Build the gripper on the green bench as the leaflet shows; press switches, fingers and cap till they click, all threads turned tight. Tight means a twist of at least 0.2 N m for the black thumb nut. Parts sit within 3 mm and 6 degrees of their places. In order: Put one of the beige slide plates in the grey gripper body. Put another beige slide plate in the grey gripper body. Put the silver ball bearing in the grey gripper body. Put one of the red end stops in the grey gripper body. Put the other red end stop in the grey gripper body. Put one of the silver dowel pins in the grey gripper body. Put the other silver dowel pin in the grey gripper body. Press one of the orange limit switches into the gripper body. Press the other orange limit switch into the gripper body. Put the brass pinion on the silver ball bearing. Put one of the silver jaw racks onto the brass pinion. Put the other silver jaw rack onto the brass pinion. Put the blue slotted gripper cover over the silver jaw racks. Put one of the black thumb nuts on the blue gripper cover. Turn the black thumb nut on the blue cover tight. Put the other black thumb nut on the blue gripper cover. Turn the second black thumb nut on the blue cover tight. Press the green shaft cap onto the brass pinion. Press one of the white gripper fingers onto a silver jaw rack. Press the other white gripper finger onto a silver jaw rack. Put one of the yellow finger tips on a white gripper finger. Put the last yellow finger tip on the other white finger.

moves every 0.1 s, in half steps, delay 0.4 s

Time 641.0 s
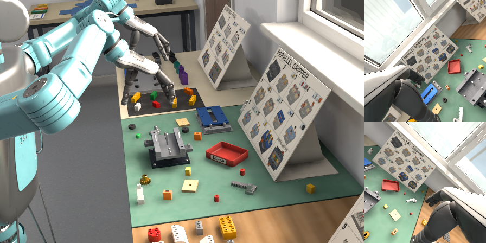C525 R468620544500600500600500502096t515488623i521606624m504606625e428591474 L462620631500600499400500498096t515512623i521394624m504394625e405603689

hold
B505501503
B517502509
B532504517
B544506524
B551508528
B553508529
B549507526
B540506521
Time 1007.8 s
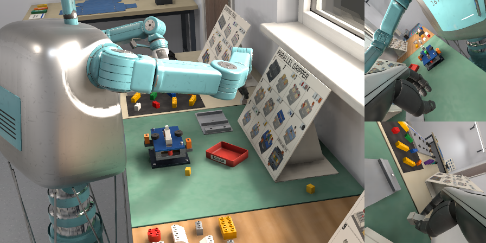C525 R543671673535593515471495595004t516532624i516557626m507545564e520620572 L470660667500600500465500594020t515471624i524436626m506435625e398626706

R456460418500538500500
R456468418500538500500
R456478418500538502500
R456488420500538502500
R458500422500536500500
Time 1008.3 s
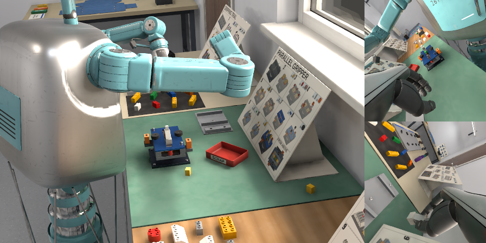C525 R533655654538592506499494600005t516532624i516557626m507546563e526613554 L470660667500600500465500594020t515471624i524436626m506435625e398626706

R466514435498528500500e498504482
R477528457498520502500
R489528478498512502500
R495516491
hold
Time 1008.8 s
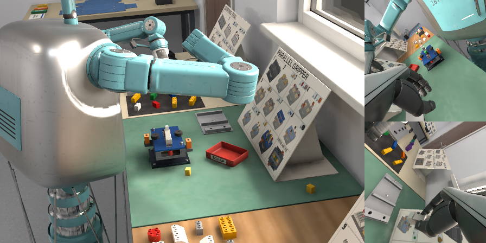C525 R522651633538592495531492595005t516532624i516557626m507546563e526614545 L470660667500600500465500594020t515471624i524436626m506435625e398626706

hold
hold
Re504486503
Re506466503
Re508448501
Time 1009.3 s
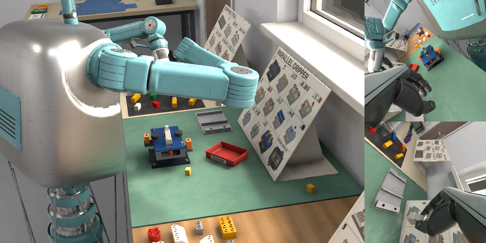C525 R519655628537593491538493592005t516532624i516557626m507546563e526616544 L470660667500600500465500594020t515471624i524436626m506435625e398626706

Re505444505
Re503446506
R500500502e501446510
Re498446512
Re499454506
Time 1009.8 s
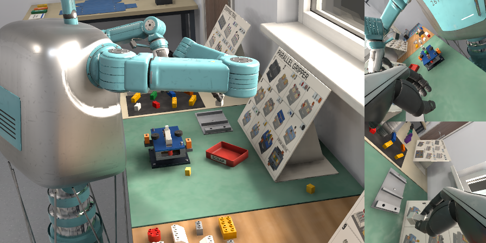C525 R519655628537592491538493592005t516532624i516557626m507546563e527606545 L470660667500600500465500594020t515471624i524436626m506435625e398626706

hold
hold
R500500500
hold
hold
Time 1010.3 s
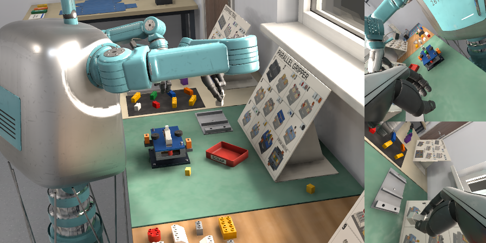C525 R519655628537593491538494592005t516532624i516557626m507546563e527595547 L470660667500600500465500594020t515471624i524436626m506435625e398626706

hold
R500500502 L500500502 B500500499
R499500506500498500500 L497500506500498500500 B499500497
R499500510 L497500508 B498501495
R500498514500498500500 L495500507500498500500 B498501494
R500498516500496500500 L495500509500496500500 B498501492
R500500518500496500500 L494500513500496500500 B497501491
R497500522500496500500 L492500515500496500500 B496501489
R497500526500494500500 L490500517500494500500 B496501488
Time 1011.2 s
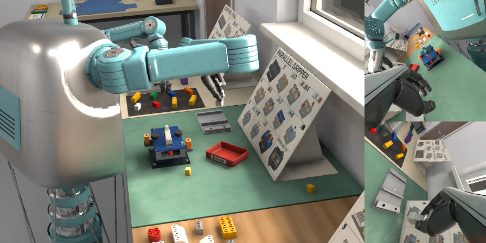C525 R519655628537593491538494592005t516532624i516557626m507546563e526595547 L470660667500600500465500594020t515471624i524436626m506435625e398626706

R498500528500494500500e499494520 L492500517500494500500 B496501486
R500500530500494500500e499494522 L491500521500494500500 B495501485
R498500534500492500500e499496526 L489500523500494500500 B495502484
R495500536502492498500e499498526 L487500522500492500500 B495502483
R497500538502492498500 L486500526500492500500 B494502482
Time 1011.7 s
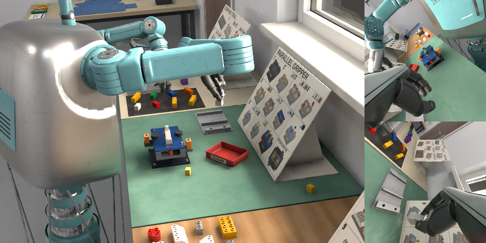C525 R519655628537593491538494592005t516532624i516557626m507546563e523595545 L470660667500600500465500594020t515471624i524436626m506435625e398626706

R499500538500492500500 L486500526500492500500 B494502481
R496498542500492500500 L486500526500492500500 B494502480
R496500544500490500500 L486500528500492500500 B493502479
R498500544500490500500 L486500528500490500500 B493502478
R496498544500490500500 L484500528500490500500 B493502477
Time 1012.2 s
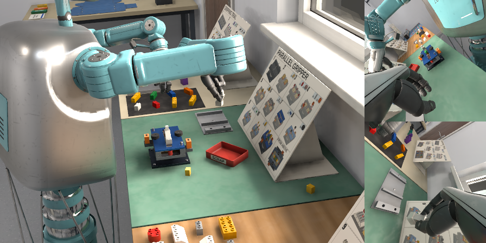C525 R519655628537592491538493592005t516532624i516557626m507546563e517594543 L470660667500600500465500594020t515471624i524436626m506435625e398625707

R496500548502490500500 L484500530500490500500 B493503477
R496502548502490500500 L484500532500490500500 B493503477
R496500548500490500500t501518494i503484494 L484500532500490500500 B493502477
R498498548500490500500e492494541 L484500532500490500500 B492502477
R498500548500490500500 L484500532500490500500 B492503476
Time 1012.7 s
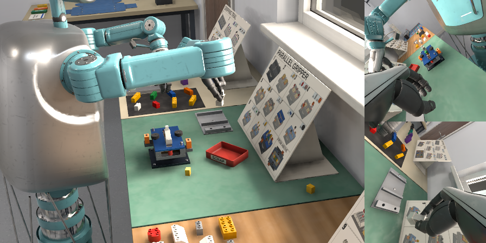C525 R519655628537592491538494592005t516532624i516557626m507546563e509595540 L470660667500600500465500594020t515471624i524436626m506435625e398625708

R495498550500490500500 L482500532500490500500 B493503476
R495500550500490500500 L484502532500490500500 B493502477
R498500548502490500500 L486500530500490500500 B493502477
R496500546502490498500 L484500530500492500500 B493502477
R496500546500490500500 L484500530500492500500 B493503478
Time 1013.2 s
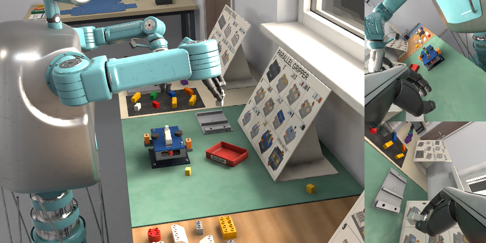C525 R519655628537592491538494592004t515532624i516557626m507546563e500595539 L470660667500600500465500594020t515471624i524436626m506435625e397623709

R498500544500492500500 L486500530500490500500 B493503479
R498498542500492500500 L486500528502490500500 B493502479
R497500540500492500500e492496533 L484500526502492502500 B493502480
R497500538502492500500 L487500524500492500500 B494502481
R497500540500492498500 L486500526500492500500 B495502482
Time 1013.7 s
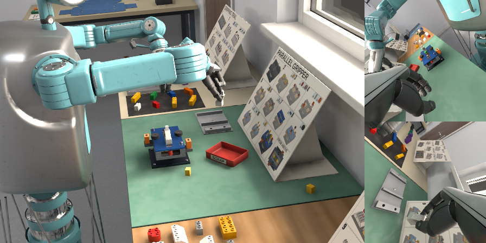C525 R519655629537593491538494592004t515532624i516557626m507546563e491597539 L470660667500600500465500594020t515471624i524436626m506435625e397621709

R497500538500492498500 L489500525500494500500 B495502483
R498500532500492500500 L489500521500494500500 B495501484
R498498528502494500500 L489500521500494500500 B495501485
R498500528502494500500 L492500517500494500500 B495501486
R499502526500496500500t503518494 L492500517500494500500 B496501488
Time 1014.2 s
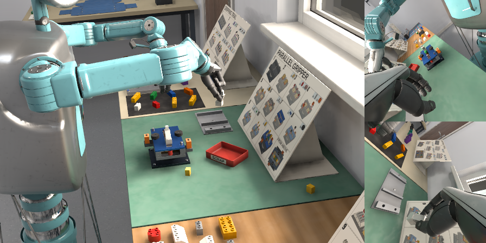C525 R519655629537592491538494592004t515532624i516557626m507546563e483597540 L470660667500600501465499594020t515471624i524436626m506435625e397619710

R497500522500496500500 L492500513 B497501490
R500498518500496500500 L494500511500496500500 B497501491
R500500516500496500500 L496500512500496500500 B498501492
R498500512 L495500509 B498501494
R499500508 L497500506500498500500 B498501495
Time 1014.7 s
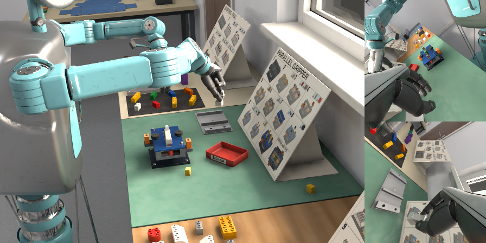C525 R519655629537593491538493592004t515532624i516557626m507546563e477599540 L470660667500600501465499594020t515471624i524436626m506435625e397617710

R499498506500498500500 L497500504
hold
hold
hold
R500500500
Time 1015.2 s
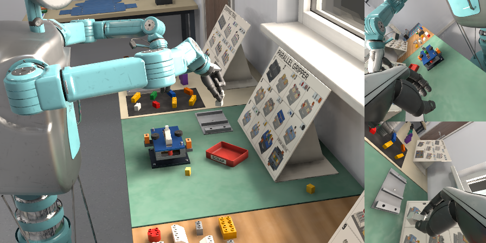C525 R519655628537593491538494592004t516532624i516557626m507546563e474599541 L470660667500600500465500594020t515471624i524436626m506435625e397616711

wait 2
R487496494500510500500e501502492
R472490486500520500500e504506488
R458486480500528498500
R453488478500534498500
R449490477500538500500
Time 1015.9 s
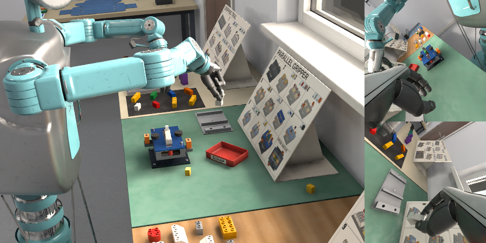C525 R518655628537593491540494591004t516532624i516557626m507546563e475599541 L470660667500600500465500594020t515471624i524436626m506435625e397616711

R447492475500538500500e497502510
R447494475500538500500e496524512
R447498475500538500500e496536518
R447502477498540500500e493528523
R447502477498540500500
